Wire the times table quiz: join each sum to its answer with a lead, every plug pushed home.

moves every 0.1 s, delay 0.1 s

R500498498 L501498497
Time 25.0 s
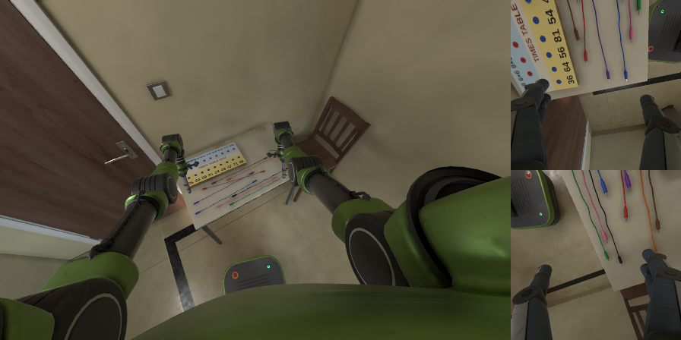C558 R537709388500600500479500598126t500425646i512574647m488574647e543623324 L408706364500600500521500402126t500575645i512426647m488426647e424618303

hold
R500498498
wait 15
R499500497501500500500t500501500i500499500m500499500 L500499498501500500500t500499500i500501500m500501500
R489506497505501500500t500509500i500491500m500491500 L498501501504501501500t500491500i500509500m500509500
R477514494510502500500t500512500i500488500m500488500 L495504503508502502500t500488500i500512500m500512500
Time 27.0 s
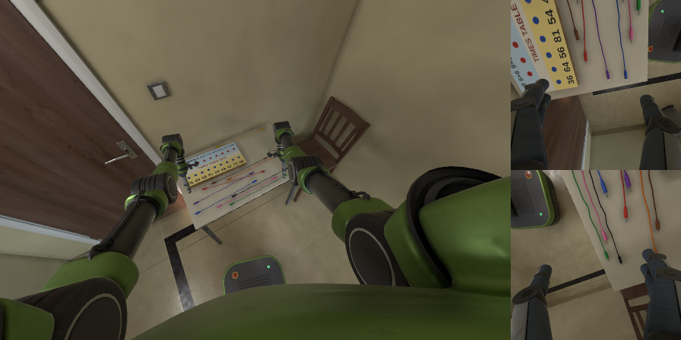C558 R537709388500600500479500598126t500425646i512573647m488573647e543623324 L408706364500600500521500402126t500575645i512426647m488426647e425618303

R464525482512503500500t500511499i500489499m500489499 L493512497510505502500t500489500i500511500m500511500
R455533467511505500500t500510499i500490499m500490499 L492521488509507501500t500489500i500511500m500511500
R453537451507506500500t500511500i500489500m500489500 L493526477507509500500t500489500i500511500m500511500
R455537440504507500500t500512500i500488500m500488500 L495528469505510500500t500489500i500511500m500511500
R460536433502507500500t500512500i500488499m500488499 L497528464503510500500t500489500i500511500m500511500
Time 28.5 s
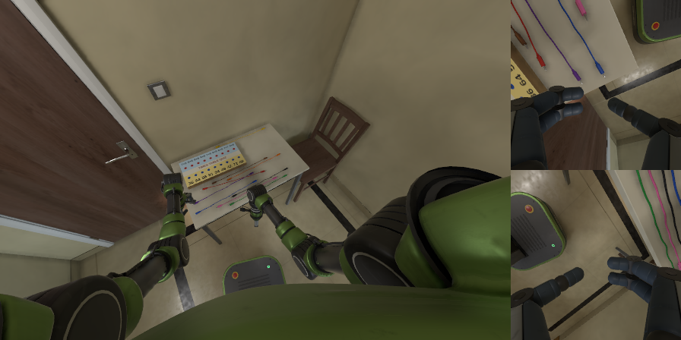C558 R503741322504598520508480598029t500476630i512522631m488522631e548656259 L406731331503599514488514402030t500523629i512477631m488477631e433650262

R514495418498511502500t500506497i500495498m500495498 L506509453500509500500t500497499i500502499m500502499
R519490420497511502500t500499501i500500501m500500501 L506507453500509500500t500492496i500507498m500507498
R523487423496511502500 L506506454500509501500t500504503i500499502m500499502
R524485433496510502500i500502501m500502501 L506503458500509501500t500504503
R521485445496508501500 L505502465500507501500
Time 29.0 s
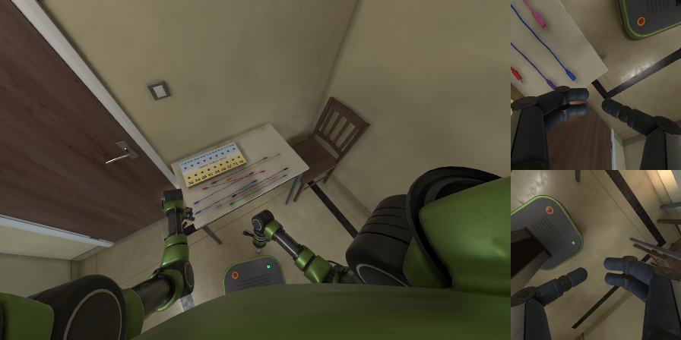C558 R508739289504598517523482596022t500480629i512519630m488519630e567654238 L407735313504599513476514404016t500516626i512483629m488483629e438655244

R514489465497505501500 L504500477
L502500488500502500500i500499500m500499500
R503498494
hold
hold
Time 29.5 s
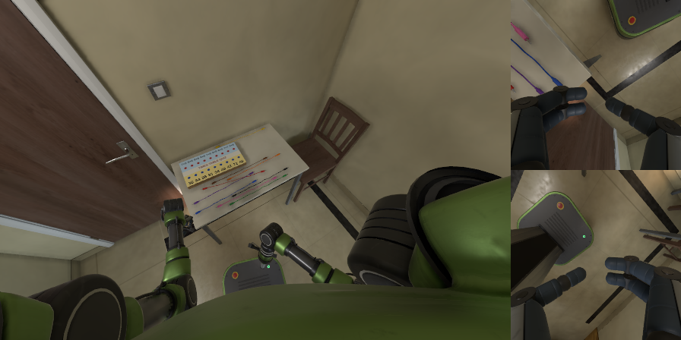C558 R513735275504599513530486594024t500479629i512520631m488520631e577649231 L408735304504599513470514406024t500521629i512480631m488480631e441656236

hold
B501499502
B505495506
R500500500 B510488513
B516482520
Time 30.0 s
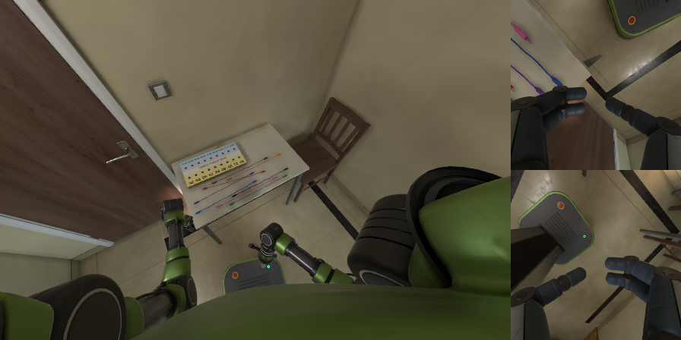C558 R513735275504599513530486594024t500479629i512520631m488520631e578649231 L409735305505599513470514406024t500521629i512480631m488480631e441656236

B522476528
B527471534
B532465540
B537461545
B541457551
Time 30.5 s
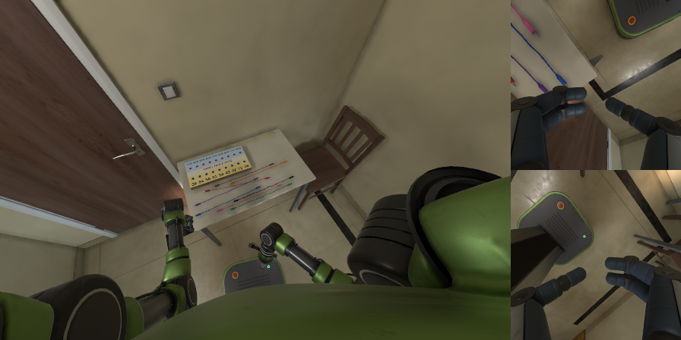C558 R513735275504599513530486594024t500479629i512520631m488520631e578649231 L409735305505599513470514406024t500521629i512480631m488480631e441656236

B544454555
B547451558
B550449561
B552448563
B552447565
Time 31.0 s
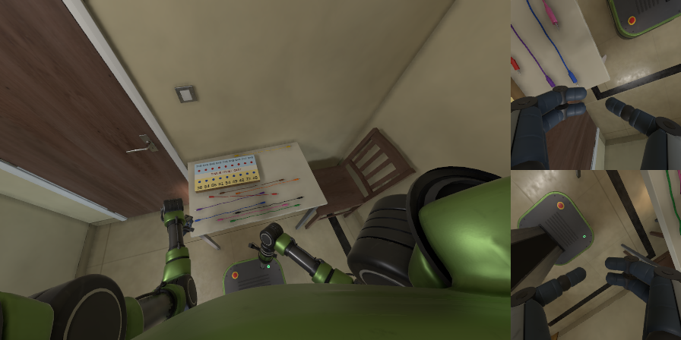C558 R513735275504599513530486594024t500479629i512520631m488520631e577649231 L408735305504599513470514406024t500521629i512480631m488480631e441656236

B553446565
B552446564
B551448563
B549450561
B547452558
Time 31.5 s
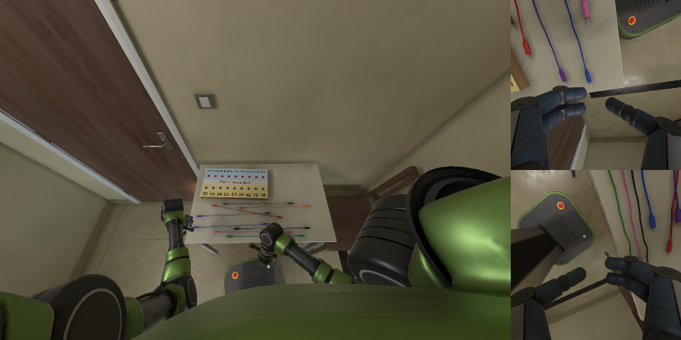C558 R513735275504599513530486594024t500479629i512520631m488520631e577649230 L408735304504599513470514406024t500521629i512480631m488480631e440656235

B544454554
B540458550
B536462545
B531467539
B526472532
